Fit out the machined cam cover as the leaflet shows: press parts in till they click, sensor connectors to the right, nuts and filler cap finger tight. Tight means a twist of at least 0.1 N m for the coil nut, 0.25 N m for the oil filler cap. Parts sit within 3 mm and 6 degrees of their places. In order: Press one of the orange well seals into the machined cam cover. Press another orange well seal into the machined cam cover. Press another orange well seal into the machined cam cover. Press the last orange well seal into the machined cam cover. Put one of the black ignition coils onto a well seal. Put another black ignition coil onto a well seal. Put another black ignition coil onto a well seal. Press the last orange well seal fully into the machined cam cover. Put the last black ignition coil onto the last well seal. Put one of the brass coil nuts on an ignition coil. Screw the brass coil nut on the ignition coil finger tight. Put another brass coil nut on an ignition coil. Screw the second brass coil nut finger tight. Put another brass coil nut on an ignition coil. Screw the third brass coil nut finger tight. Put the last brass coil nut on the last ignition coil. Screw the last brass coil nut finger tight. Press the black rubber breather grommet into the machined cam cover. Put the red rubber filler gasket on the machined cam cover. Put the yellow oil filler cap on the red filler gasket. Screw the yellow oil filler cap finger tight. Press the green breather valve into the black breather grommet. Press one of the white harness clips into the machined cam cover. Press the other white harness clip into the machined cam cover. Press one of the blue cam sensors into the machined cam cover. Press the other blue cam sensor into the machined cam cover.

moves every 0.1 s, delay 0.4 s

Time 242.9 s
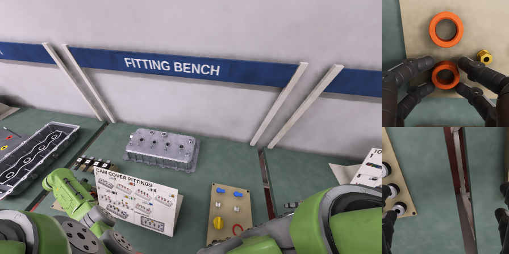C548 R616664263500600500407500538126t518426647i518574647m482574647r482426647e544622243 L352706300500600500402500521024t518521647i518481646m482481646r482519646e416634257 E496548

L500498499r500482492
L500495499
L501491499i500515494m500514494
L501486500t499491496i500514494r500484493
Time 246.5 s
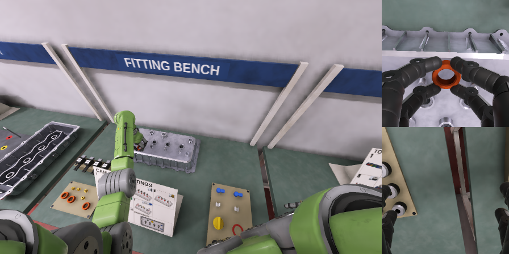C548 R616664263500600500407500538126t518426647i518574647m482574647r482426647e544622243 L418674360499600500402499521008t519512644i518488645m482487645r482514646e434617285 E496548

L553501511t499496498i500509496m500509496r500488495
L553501511r500489496
L551500510i500508497
L548500509t499495498i500510496m500510496r500487495
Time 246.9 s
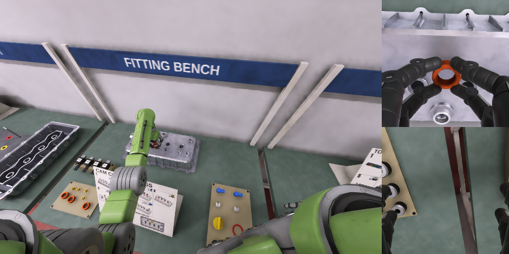C548 R616664263500600500407500538126t518426647i518574647m482574647r482426647e544622243 L442675365499600500402499521008t519512645i518488645m482488645r482514646e443615288 E496548

L539500507t499494498i500511495m500512495r500485494
L527499505i500512495m500513495
L514499502t499493497m500513494
Lt499497499i500507497m500508497r500490496
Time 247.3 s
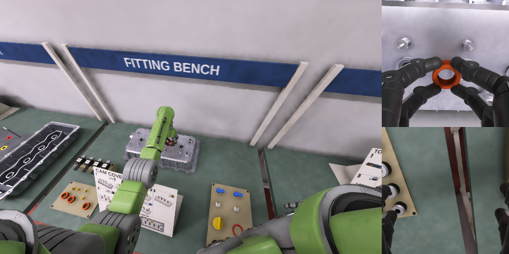C548 R616664263500600500407500538126t518426647i518574647m482574647r482426647e544622243 L465675370499600500402499521009t519513645i518488645m482488645r482515646e453612293 E496548

hold
hold
Li500506498
hold
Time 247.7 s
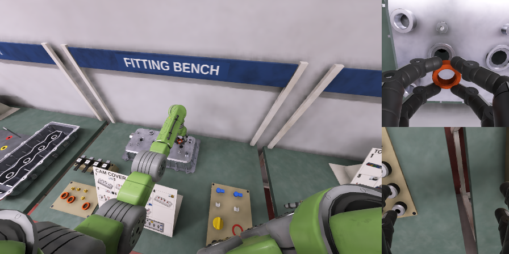C548 R615665263500600500407500538126t518426647i518574647m482574647r482426647e543622243 L478676372499600500402499521008t520513645i518488645m482487645r482515646e459608297 E496548

hold
L498500499
hold
L498499499t499497499m500507498r500491497
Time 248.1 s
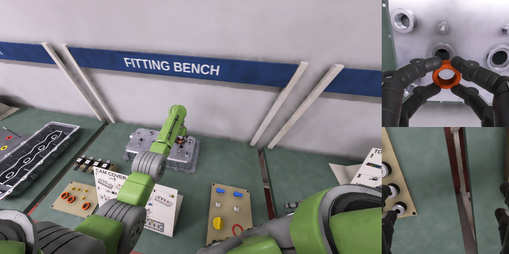C548 R616664263500600500407500538126t518426647i518574647m482574647r482426647e544622243 L479676372500600500402500521009t520513645i518488645m482487645r482515646e459609297 E496548

hold
hold
L501506497t499498499i500506498m500507497
L503513495
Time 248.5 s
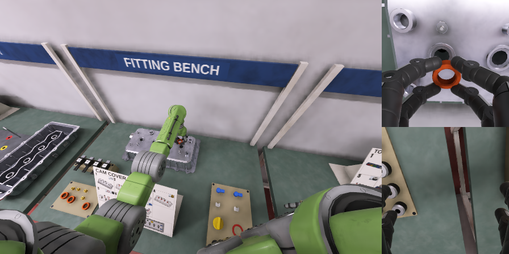C548 R616664263500600500407500538126t518426647i518574647m482574647r482426647e544622243 L478676372500600500402500521009t520513645i518488645m482487645r482515646e459609297 E496548

L503517494
L502517495
L501514496
L500510498t499497499i500506497m500507497
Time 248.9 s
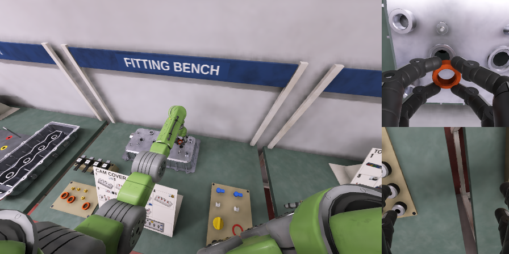C548 R616664263500600500407500538126t518426647i518574647m482574647r482426647e544622243 L479678372500600500402500521009t520514645i518488645m482487646r482515646e459609297 E496548

L499506499t499499500i500503499m500504499r500494498
L499501499t499504501i500496500m500497500r500501499
Lt499507501i500492501m500493501r500505500
Lt499507501i500491501m500493501r500506500
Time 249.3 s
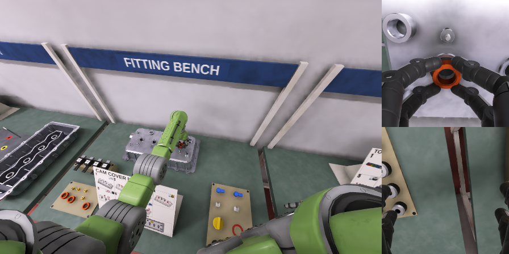C548 R616664263500600500407500538126t518426647i518574647m482574647r482426647e544622243 L480685370500600500402500521009t520514645i518488645m482487645r482515646e460612296 E496548

Lt499505501i500493501m500494501r500505501
Lt499501501i500497501m500497501r500502501
L499496499m500499500
L499492499t500499500i500501500
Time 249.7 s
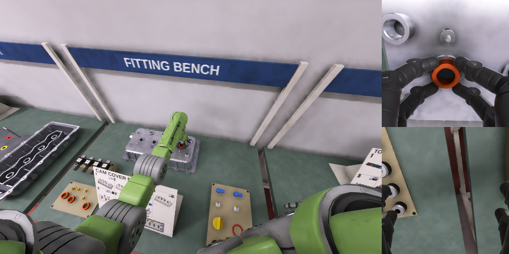C548 R616664263500600500407500538126t518426647i518574647m482574647r482426647e544622243 L480686370500600500402500521020t519519646i518483646m482482646r482518646e460613296 E496548

L498491498
L498492498
L498495499
L499497499
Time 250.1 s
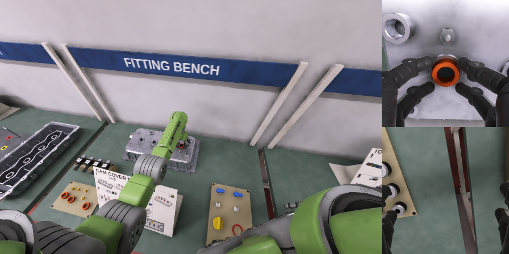C548 R616664263500600500407500538126t518426647i518574647m482574647r482426647e544622243 L480685370500600500402500521027t518521647i518478647m482479647r482521647e460613296 E496548

hold
Lt500497500i500503500m500503500r500496500
Lt500494500i500505500m500505500r500494500
Li500505500r500494500
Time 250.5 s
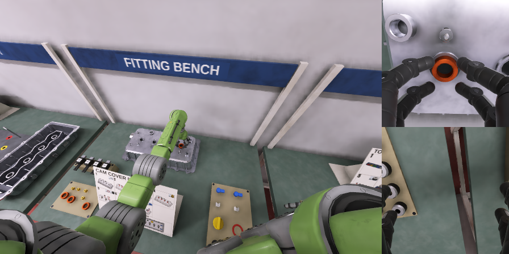C548 R616664263500600500407500538126t518426647i518574647m482574647r482426647e544622243 L479682370500600500402500521025t518521647i518479647m482479647r482521647e459612296 E496548

Lt500494500i500505500m500505500r500494500
Lt500495500i500505500m500505500r500494500
Lt500495500i500505500m500505500r500494500
Lt500495500i500505500m500505500r500494500
Lt500495500i500505500m500505500r500494500
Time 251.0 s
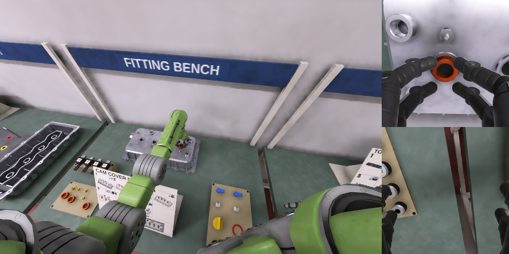C548 R616664263500600500407500538126t518426647i518574647m482574647r482426647e544622243 L479682370500600500402500521016t518516647i518483647m482483647r482516647e459612296 E496548

Lt500495500i500505500m500505500r500494500
Li500505500m500505500r500496499
L499500499t500498499i500502499m500502499r500497498
L499503499t500492496i500511495m500511495r500489494
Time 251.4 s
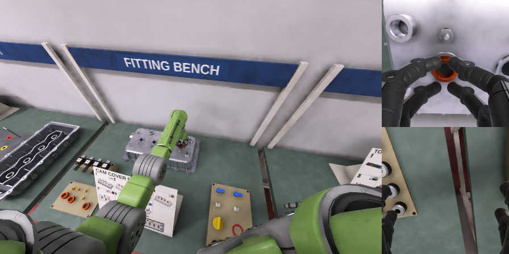C548 R616664263500600500407500538126t518426647i518574647m482574647r482426647e544622243 L479682370500600500402500521005t518509647i518489647m482488647r482510647e459612296 E496548

L499505499t500485492i500521489m500521489r500478488
L499506499t500478487i500531481m500530481r500469480
L499507498t500478487i500531480m500531481r500469480
L499507498
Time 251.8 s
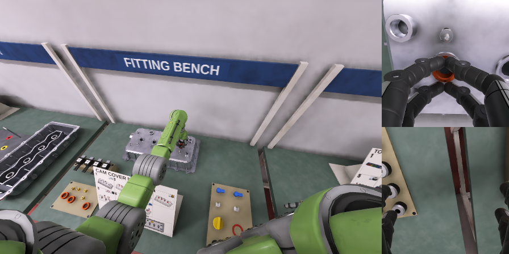C548 R616664263500600500407500538126t518426647i518574647m482574647r482426647e544622243 L479682370500600500402500521000t518506647i518492647m482492647r482506647e459612296 E496548

hold
hold
L499502498
L497496498t500479488i500530482m500530482
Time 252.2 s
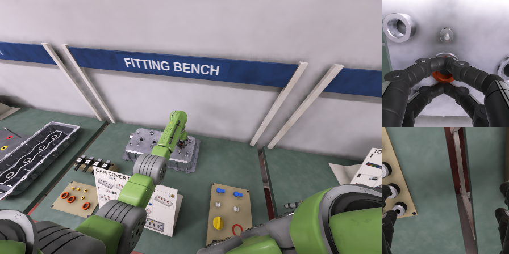C548 R616665263500600500407500538126t518426647i518574647m482574647r482426647e544622244 L479684371500600501402500521000t518503646i518494646m482494646r482503646e459612297 E496548

L490491497t500489492i500520488m500519488r500481488
L480487495t500507499i500499498m500498498r500503498
L466487492t500516501i500483501m500483501r500519501
L455489490t500519501i500481501m500482501r500521501
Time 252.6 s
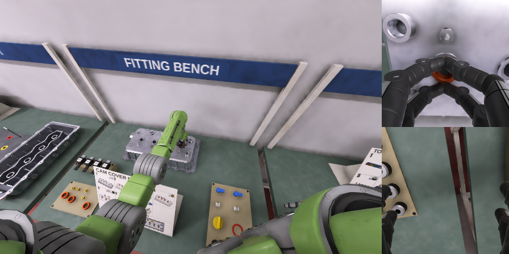C548 R616665264500600500407500538126t518426647i518574647m482574647r482426647e544622244 L479684371500600500402500521000t518503646i518494646m482494646r482503646e459612297 E496548

L450493490i500484502r500517502e478508489
L448496491e479508490
L448498491e479506491
L448500490e480504492
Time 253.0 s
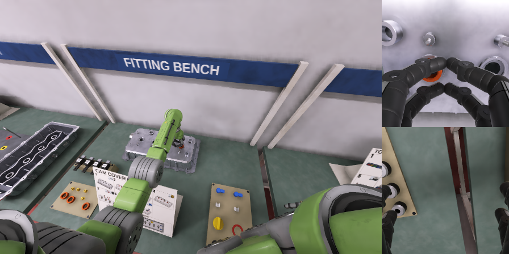C548 R615664263500600500407500538126t518426647i518574647m482574647r482426647e543622243 L471679369500600501402500521003t518510645i518491645m482490645r482508645e455613293 E496548

L449500490e480504493
L449500490e481503495
L448500490e481503496
L448501490
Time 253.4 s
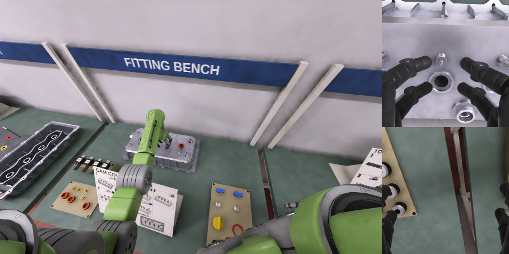C548 R616664263500600500407500538126t518426647i518574647m482574647r482426647e544622243 L449677366500600501402500521033t518525646i518476647m482475646r482524647e446616288 E496548

L448501490
L449501491
L449502490
L449501489
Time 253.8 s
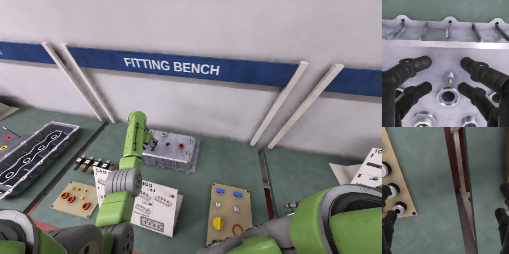C548 R616664263500600500407500538126t518426647i518574647m482574647r482426647e544622243 L426677362500600500402500521033t518525646i518476647m482475646r482525647e437617285 E496548

L449501488
L450501486
L452501483
L453500479
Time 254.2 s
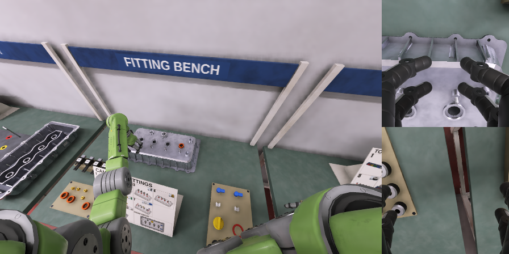C548 R616664263500600500407500538126t518426647i518574647m482574647r482426647e544622243 L403678358500600500402500521033t518525646i518476647m482475646r482525647e428617285 E496548

L456501472
L460501467
L466501461
L471500457
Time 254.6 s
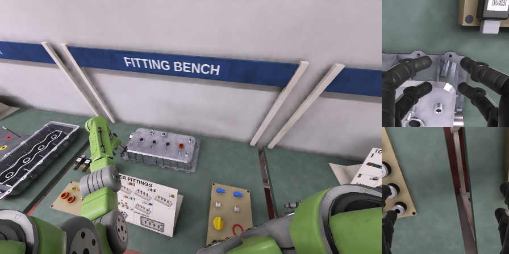C548 R616664263500600500407500538126t518426647i518574647m482574647r482426647e544621243 L380679353500600500402500521033t518525646i518476647m482475646r482525647e418616285 E496548

L478504453
L484509453
L488514452
L491516451
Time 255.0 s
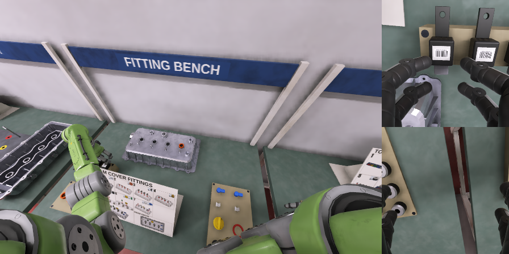C548 R616664263500600500407500538126t518426647i518574647m482574647r482426647e545621243 L362679339500600500402500521033t518525646i518476647m482475646r482525647e411617279 E496548

L493517451
L494517451
L495518452
L496516455
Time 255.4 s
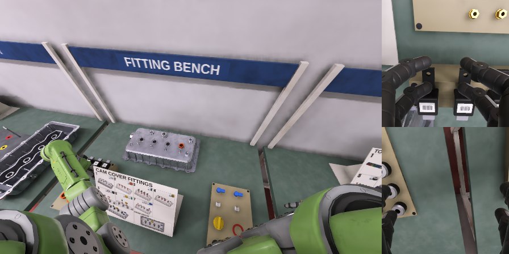C548 R616664263500600500407500538126t518426647i518574647m482574647r482426647e544622243 L354683319500600501402500521033t518525646i518476647m482475646r482525647e411623267 E496548

L497513464
L498509475
L499504487
L500501496
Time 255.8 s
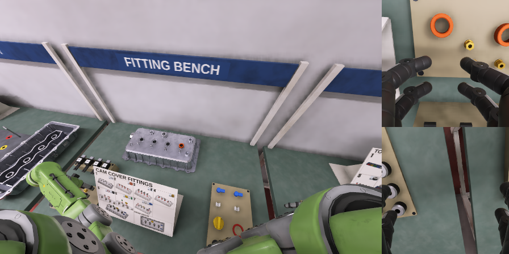C548 R616664263500600500407500538126t518426647i518574647m482574647r482426647e544622243 L350691298500600501402500521033t518525646i518476647m482475646r482525647e415629256 E496548

hold
hold
hold
hold
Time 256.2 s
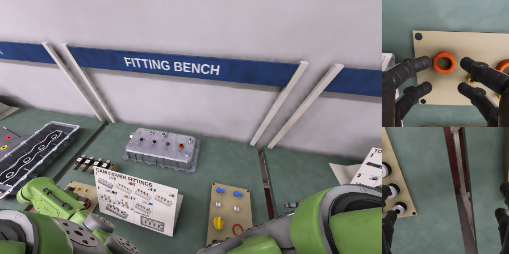C548 R616664263500600500407500538126t518426647i518574647m482574647r482426647e544622244 L349696286500600501402500521033t518525646i518476647m482475646r482525647e418632252 E496548

L501499499
hold
hold
hold
L501506500
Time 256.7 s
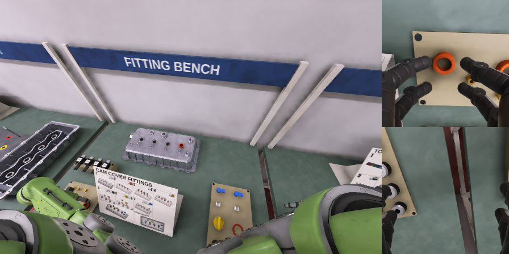C548 R616664263500600500407500538126t518426647i518574647m482574647r482426647e544622244 L349696286500600500402500521033t518525646i518476647m482475646r482525647e418632251 E496548

L501512500
L501516499
L501518499
L501515499
L501509499
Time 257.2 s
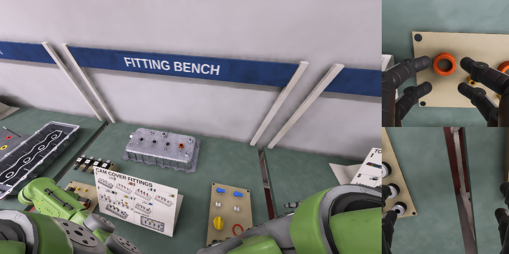C548 R616664263500600500407500538126t518426647i518574647m482574647r482426647e544622244 L349698286500600500402500521033t518525646i518476647m482475646r482525647e418632251 E496548

L500504500
hold
L501499499
L501499499t500498500i500503500m500502500r500497500
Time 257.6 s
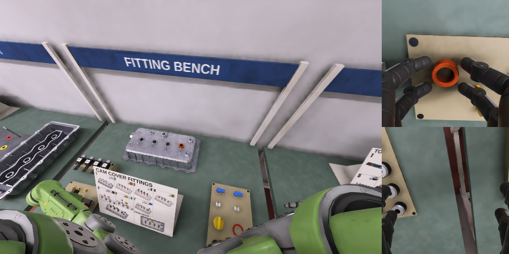C548 R616664263500600500407500538126t518426647i518574647m482574647r482426647e544622243 L349704286500600500402500521033t518525646i518476647m482475646r482525647e418634252 E496548

Lt500493500i500505500m500508500r500495500
Lt500491501i500505500m500510501r500495500
Lt500496500i500505500m500504500r500495500
Lt500496500i500505500m500504500r500495500
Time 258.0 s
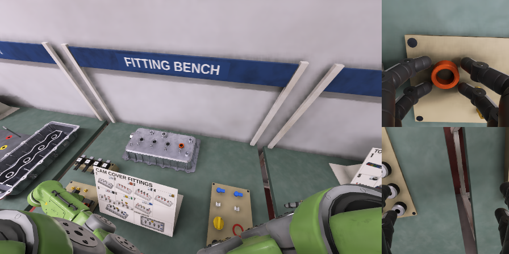C548 R616664263500600500407500538126t518426647i518574647m482574647r482426647e544622243 L349705286500600500402500521033t518525646i518476647m482475646r482525647e418634252 E496548

Lt500496499i500506498m500507498r500494498
Lt500487495i500517493m500519493r500483493
Lt500483492i500523489m500525488r500477489
Lt500486494i500518492m500519491r500482492
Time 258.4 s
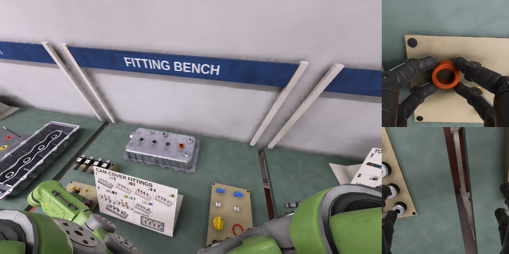C548 R616664263500600500407500538126t518426647i518574647m482574647r482426647e544622244 L349705286500600500402500521020t518517647i518481647m482483647r482519647e418634251 E496548

L500495499t499489496i500515494m500514494r500487495
L500490499t498490496i500513495m500509496r500491497
L501486500t498491496i500512495m500508497r500492497
L501484500t498492497i500510496m500506498r500493498
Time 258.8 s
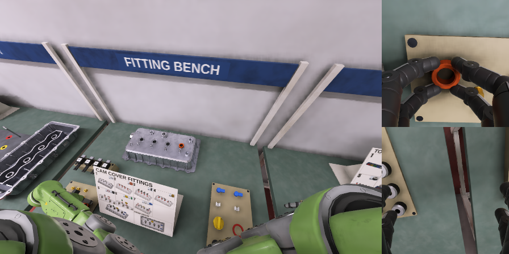C548 R616664263500600500407500538126t518426647i518574647m482574647r482426647e544622244 L349705286500600500402500521012t519514645i518486645m482490645r482512644e418634251 E496548

L501484499r500494498
L500487499t499493497m500506498
L500493499i501509497
Li501508497m501505498r501495498
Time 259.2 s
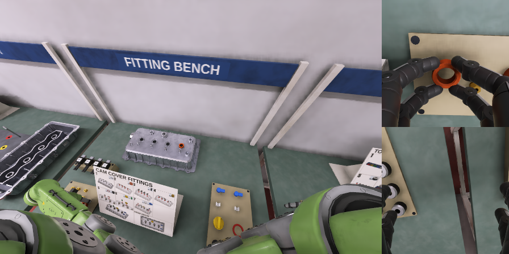C548 R616664263500600500407500538126t518426647i518574647m482574647r482426647e544622243 L349701286500600500402500521012t520514646i518485645m482490645r482512645e418634251 E496548

Lt498494497i501508497m501504498r501496498
L500499500i501507497m501504498r501496498
L501498502t498494498i501508497m501505498r501496499
L502495511t499491497i501512496m501508497r501493498
